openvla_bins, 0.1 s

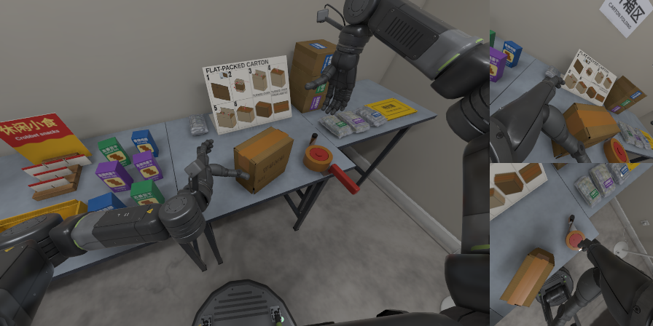R 204 -174 518, -54 78 30, 60 12 79, 96, tips 16 -36 108, 21 130 107, 4 130 108, -13 130 105, -31 125 83. L -41 -16 510, 72 -25 64, 65 57 -50, 96, tips 16 37 107, 21 -130 107, 4 -130 109, -12 -131 105, -31 -125 83. Base. Head -6 46. Camera 1373, 0 -66 -75

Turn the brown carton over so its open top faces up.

128 128 128 128 128 128 255 127 128 128 128 128 128 128 128 128 128 128 128 128 128 128 130 130 132 129 129 127 255 127 125 130 128 130 130 128 131 130 128 131 130 129 130 130 128 128 128 128 128
